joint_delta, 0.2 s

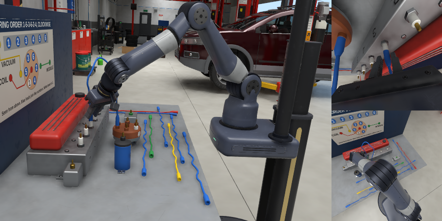R joints -22 50 70 -43 50 87, 660 116 952, 45 -38 -81, 64 77 -1, 23. Torso joints 518. Base. Camera 456 1227 1293, -6 -96 -27, -100 5 6

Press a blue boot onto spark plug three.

R500502497500502499505
